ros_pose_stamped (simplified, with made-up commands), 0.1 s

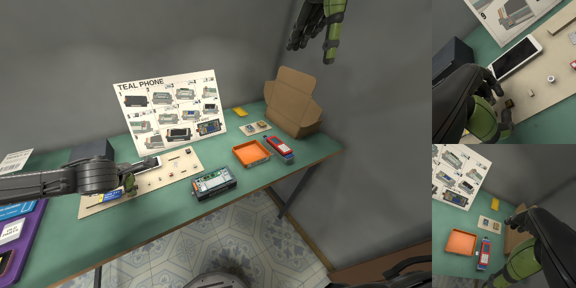R 421 -255 419, 0 0 -100, 100 0 0, 96, tips 15 -12 123, 21 106 124, 4 106 125, -13 107 122, -28 104 102. L 435 215 26, 1 0 -100, -95 -31 -1, 12, tips 17 -28 107, 17 -66 108, 7 -44 74, -10 -40 66, -22 -39 59. Base. Head -10 42. Camera 104 -14 484, 73 -12 -67, -17 -99 0
right_pose: {position: {x: 0.4209, y: -0.2549, z: 0.4192}, orientation: {x: -0.707, y: -0.707, z: 0.000, w: 0.001}}
right_gripper: {position: 0.0960}
right_thumb: {thumb_x: 0.0150, thumb_y: -0.0120, thumb_z: 0.1231}
right_index: {index_x: 0.0211, index_y: 0.1056, index_z: 0.1242}
right_middle: {middle_x: 0.0039, middle_y: 0.1063, middle_z: 0.1253}
right_ring: {ring_x: -0.0125, ring_y: 0.1067, ring_z: 0.1216}
right_little: {little_x: -0.0281, little_y: 0.1044, little_z: 0.1022}
left_pose: {position: {x: 0.4352, y: 0.2155, z: 0.0261}, orientation: {x: -0.808, y: 0.589, z: -0.002, w: 0.003}}
left_gripper: {position: 0.0120}
left_thumb: {thumb_x: 0.0170, thumb_y: -0.0277, thumb_z: 0.1068}
left_index: {index_x: 0.0173, index_y: -0.0658, index_z: 0.1081}
left_middle: {middle_x: 0.0066, middle_y: -0.0436, middle_z: 0.0741}
left_ring: {ring_x: -0.0097, ring_y: -0.0399, ring_z: 0.0660}
left_little: {little_x: -0.0216, little_y: -0.0390, little_z: 0.0593}
base: {forward: 0.0000, left: 0.0000, turn_left: 0.000}
head: {pan: -0.166, tilt: 0.736}

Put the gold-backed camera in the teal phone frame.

right_pose: {position: {x: 0.4209, y: -0.2548, z: 0.4192}, orientation: {x: -0.707, y: -0.707, z: 0.000, w: 0.001}}
left_pose: {position: {x: 0.4367, y: 0.2163, z: 0.0202}, orientation: {x: -0.808, y: 0.589, z: -0.002, w: 0.003}}
left_gripper: {position: 0.0119}
left_thumb: {thumb_x: 0.0169, thumb_y: -0.0276, thumb_z: 0.1068}
left_index: {index_x: 0.0172, index_y: -0.0658, index_z: 0.1080}
left_middle: {middle_x: 0.0066, middle_y: -0.0437, middle_z: 0.0737}
left_ring: {ring_x: -0.0097, ring_y: -0.0398, ring_z: 0.0660}
left_little: {little_x: -0.0215, little_y: -0.0390, little_z: 0.0593}
base: {forward: 0.0000, left: 0.0001, turn_left: 0.000}
